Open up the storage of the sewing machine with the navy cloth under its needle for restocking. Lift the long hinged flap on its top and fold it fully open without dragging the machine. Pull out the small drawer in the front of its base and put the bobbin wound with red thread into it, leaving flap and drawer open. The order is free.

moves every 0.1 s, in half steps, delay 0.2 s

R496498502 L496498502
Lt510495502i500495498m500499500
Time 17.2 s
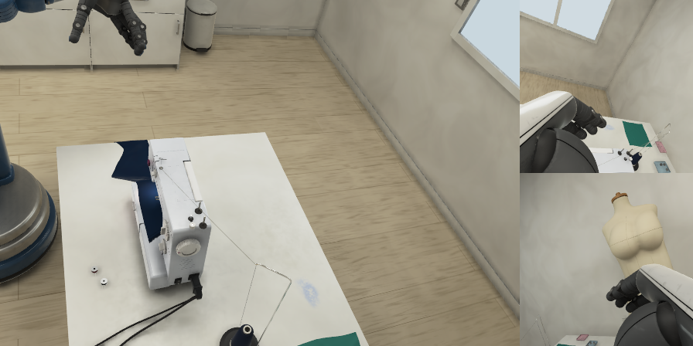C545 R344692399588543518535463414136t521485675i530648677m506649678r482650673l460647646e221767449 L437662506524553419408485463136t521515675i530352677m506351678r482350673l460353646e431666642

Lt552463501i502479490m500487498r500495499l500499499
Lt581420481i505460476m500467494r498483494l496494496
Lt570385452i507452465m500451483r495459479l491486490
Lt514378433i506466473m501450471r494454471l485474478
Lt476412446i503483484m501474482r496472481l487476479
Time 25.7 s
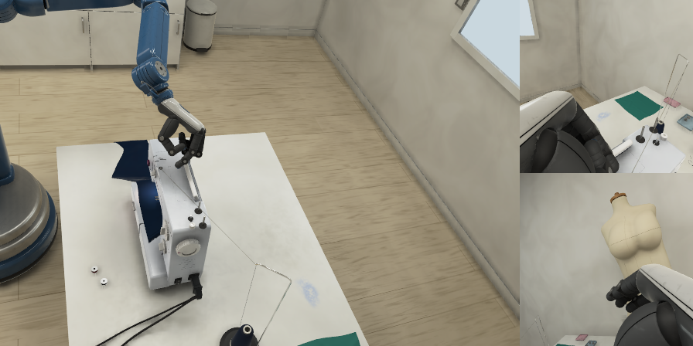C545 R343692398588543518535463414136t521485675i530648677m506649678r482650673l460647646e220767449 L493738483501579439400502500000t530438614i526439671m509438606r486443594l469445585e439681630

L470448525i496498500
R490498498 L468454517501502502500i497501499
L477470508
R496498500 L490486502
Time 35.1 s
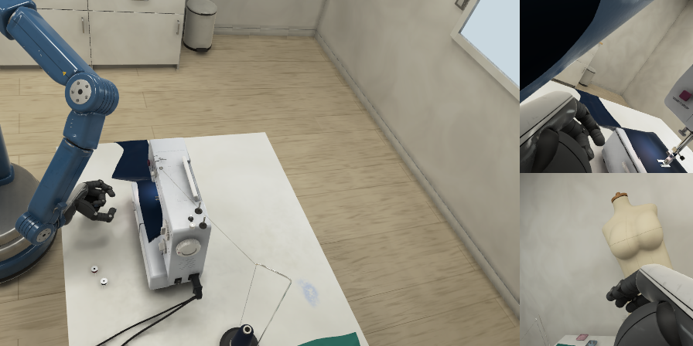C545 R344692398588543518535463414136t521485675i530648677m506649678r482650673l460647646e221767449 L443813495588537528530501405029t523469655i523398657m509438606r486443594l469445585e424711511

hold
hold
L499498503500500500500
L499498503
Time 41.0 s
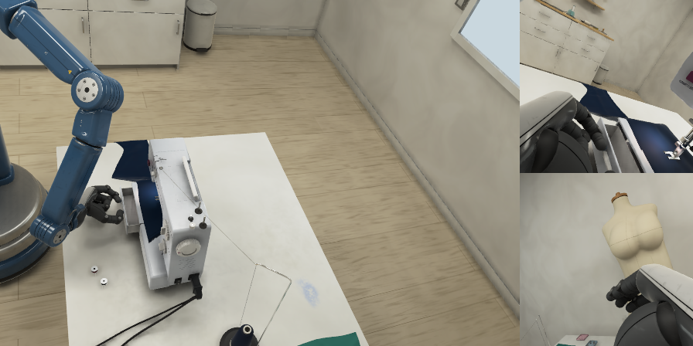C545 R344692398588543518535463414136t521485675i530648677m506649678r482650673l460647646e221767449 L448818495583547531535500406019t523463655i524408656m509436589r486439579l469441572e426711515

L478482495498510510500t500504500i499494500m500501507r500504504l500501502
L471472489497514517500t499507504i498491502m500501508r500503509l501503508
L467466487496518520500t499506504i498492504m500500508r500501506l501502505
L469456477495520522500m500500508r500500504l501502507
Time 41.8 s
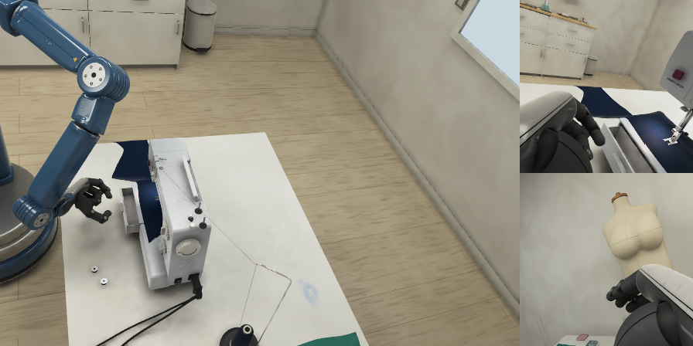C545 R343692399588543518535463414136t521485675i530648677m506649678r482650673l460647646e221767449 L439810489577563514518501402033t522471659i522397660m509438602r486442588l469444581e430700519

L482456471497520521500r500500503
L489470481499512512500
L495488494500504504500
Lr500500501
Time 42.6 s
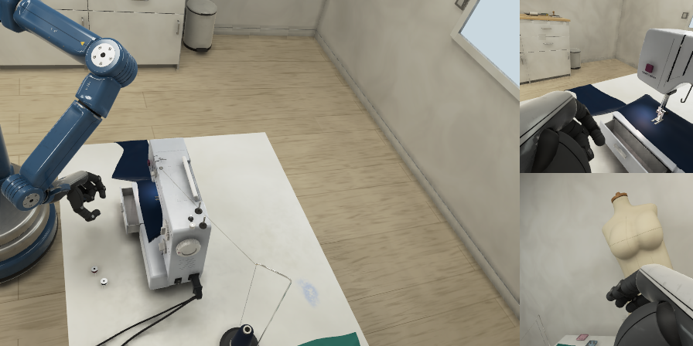C545 R344692398588543518535463414136t521485675i530648677m506649678r482650673l460647646e221767449 L434800481564577500500500400031t522470659i522397660m509438605r486443594l470444584e434690524

Lt501504505i499494507
Lt502518515i498479516
Lt500532517i499464516
Lt500535511i501469509
Lt500526503i502479500
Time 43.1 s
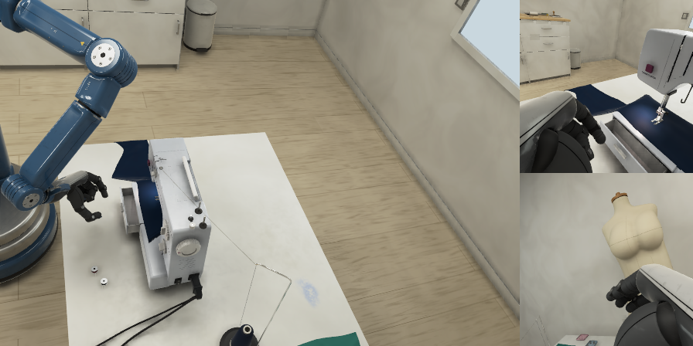C545 R344692398588543518535463414136t521485675i530648677m506649678r482650673l460647646e221767449 L434800481564576500500500400051t524482670i520381673m509438605r486443594l470444584e434690524

Lt500512499i501491498
Lt499506499
Lt498502499
hold
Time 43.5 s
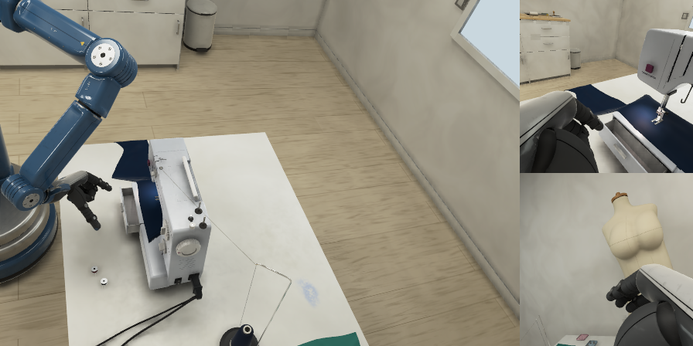C545 R344692398588543518535463414136t521485675i530648677m506649678r482650673l460647646e221767449 L434800481564576500500500400097t523513676i522352676m509438605r486443594l470444584e434690524

L497496495504506503500t499494501i499510502
L500496482506516508500t500490501i500513502
L500494471509524514500t500488501i500514501
L500494467511526515500t500489500i500511500
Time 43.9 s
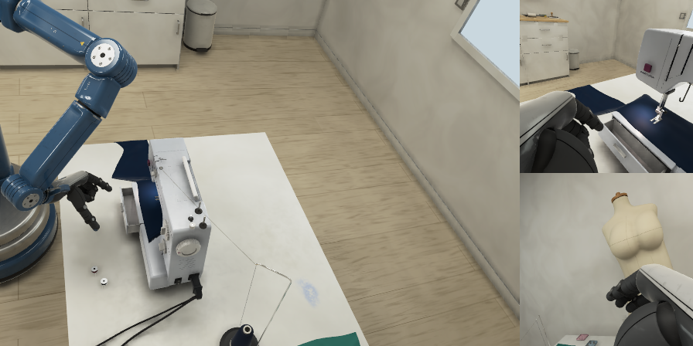C545 R344692398588543518535463414136t521485675i530648677m506649678r482650673l460647646e221767449 L434800480563577500498501400092t521512676i521358678m509438605r486443594l470444584e434690524

L500496467511526515500t500490500i500510500
L500496467511528515500t500490500i500510500
L500496467509528515500t500489500i500511500e491490486
L500494467509528515500t500489500i500511500e491488486
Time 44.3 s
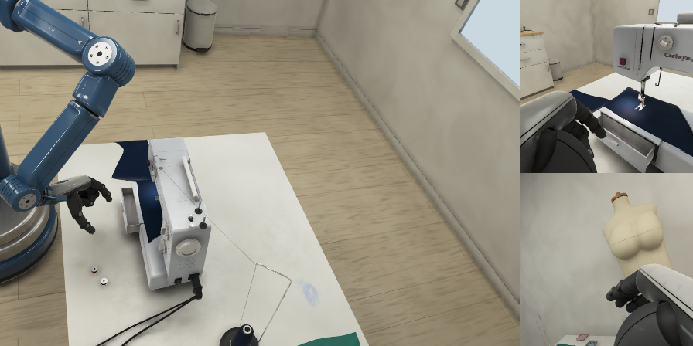C545 R343692398588543518535463414136t521485675i530648677m506649678r482650673l460647646e221767449 L435800473554584495479508402070t521497676i522373678m509438605r486443594l470444584e433688522

L502494466509526515500t500489500i500511500e491490486
L500496467511528515500t500489500i500511500e492494488
L500496467511528515500t500489500i500511500e492496488
L500498467509528515500t500490500i500511500e493496490
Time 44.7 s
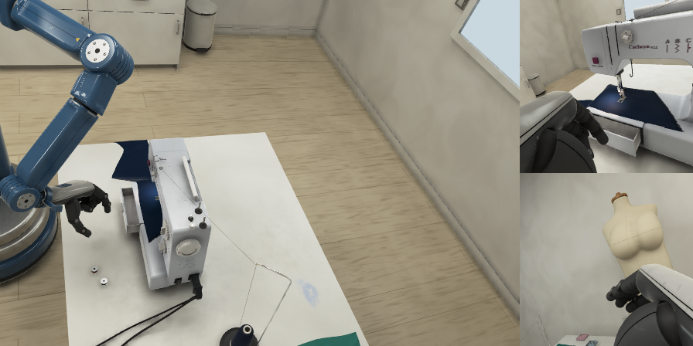C545 R344692399588543518535463414136t521485675i530648677m506649678r482650673l460647646e221766450 L435800466543590493460512409049t521484677i522387678m509438605r486443594l470444584e432685521

L502498466509526515500t500491500i500511500e493496490
L501502469509526515500t500491500i500505500e493498490
L502504471509526515500t500495500i500501500e497508495
L501508473509528514500t500495499i500508498m500500499r500500499e504522503
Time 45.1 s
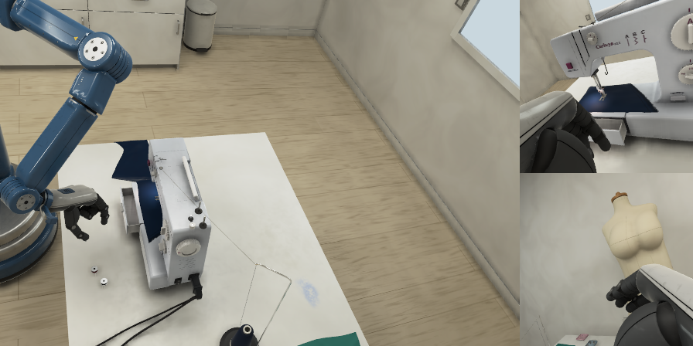C545 R344692398588543518535463414136t521485675i530648677m506649678r482650673l460647646e221767449 L434801459531595494442514420030t521471677i522401678m509438605r486443594l470444584e431684520

L502512475509528514500t500501500i499502500m500500501r500501500e503526501
L502516475509528515500t500498500i499502500m500500501e498518496
L501516473509528515500t500497500i500501500m500500501r499500500e497518495
L500518476509526515500t501486498i502513497m500500496r500499497l500500497e504532503
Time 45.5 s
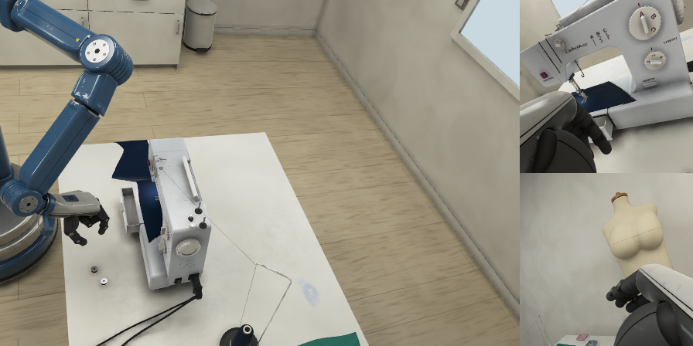C545 R344692399588543518535463414136t521485675i530648677m506649678r482650673l460647646e221767449 L435804453520598496427513433024t521467676i522404678m509438605r486443593l470444584e432686521

L501520478509526515500t500499500i500500501m500499500r500499500l500500501e504534503
L501524479509526514500t500499500i499500500m500500501r500500501l500500501e501530497
R497500504 L501526479507528514500t499505501i498493501e497520493
L501526478507528514500
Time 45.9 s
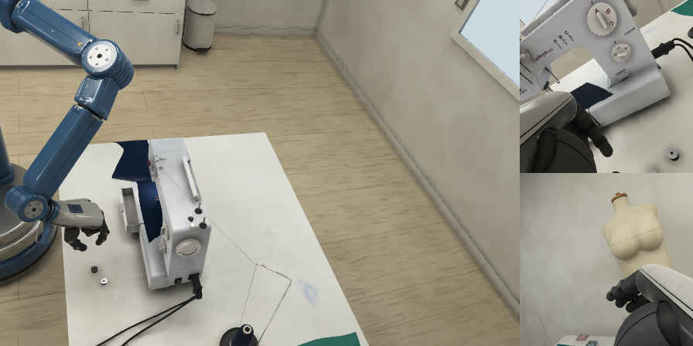C545 R343692398588543518535463414136t521485675i530648677m506649678r482650673l460647646e221766449 L434808448508600502414508449015t522460676i522408678m509438604r486443593l469444584e432690521

L501526479509526515500i500497501
L499524478509526515500
L499518485505520511500
L499508494
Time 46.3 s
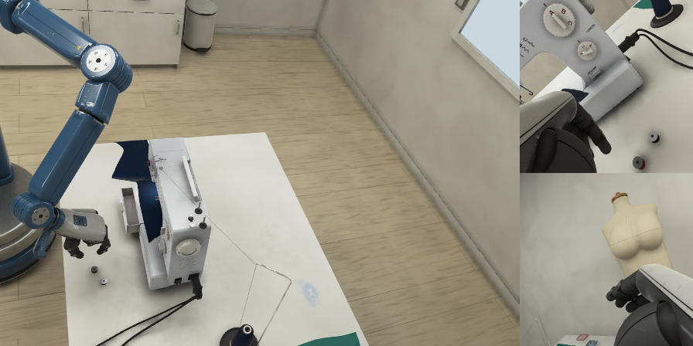C545 R344692399588543518535463414136t521485675i530648677m506649678r482650673l460647646e221767449 L435814444498600509406502466020t521463676i521404678m509438605r486443594l469444584e432693520

L498500501498502501500
hold
hold
L502506499t500499500i500503499
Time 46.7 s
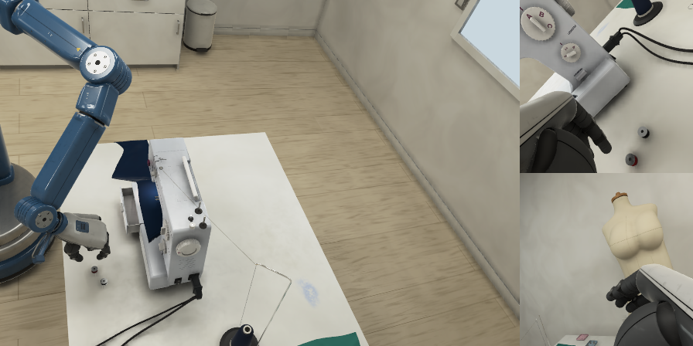C545 R344692399588543518535463414136t521485675i530648677m506649678r482650673l460647646e221767449 L435816442495599511404498473021t521463676i522404678m509438605r486443594l469444584e431694520

L506514495
L510524493t501493499i501508498m500500498r500500498l501500499
L512524492t500498500i499502500m499500500r500500501l501500500
L509528496t500496499i500503499m499500500r500500499l501500500
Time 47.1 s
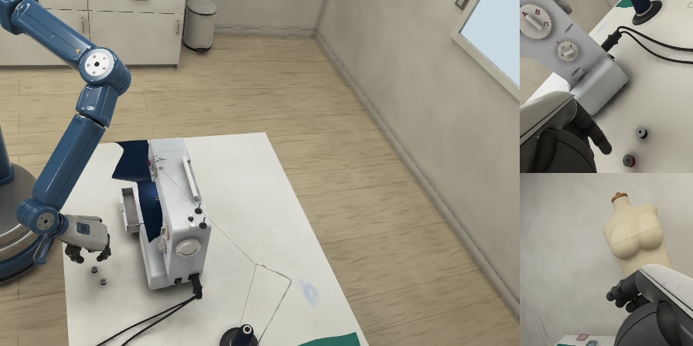C545 R343692399588543518535463414136t521485675i530648677m506649678r482650673l460647646e221767449 L436819441495599511404498473018t521462676i522406678m509439605r486443594l469444584e431695519

L505528497t501490498i501508498m500500497r500499497l500500497
L500528500t500502500i500499500m500499501r500500501l500500501
L500524500t500498500i500502500m500500499r500500499l500500499
L496520502t499506502i499494502m500500503r500500502l500500502
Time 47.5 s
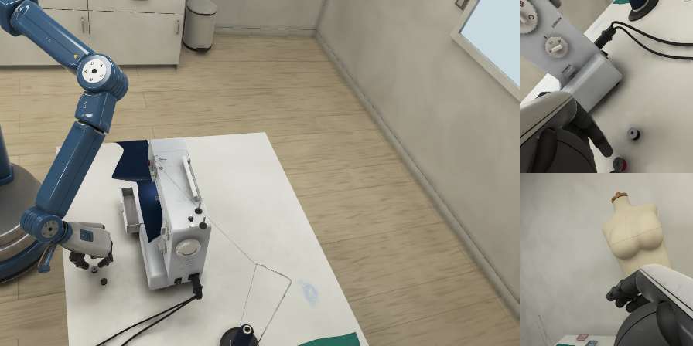C545 R344692399588543518535463414136t521485675i530648677m506649678r482650673l460647646e221767449 L438825440495599511404498473007t522454675i523413676m509439603r486443591l470444583e429699517

L498514501t500499500i500499500m500500501e493522494
Lt500503501i499496501e496524495
hold
Li499495502l501500500
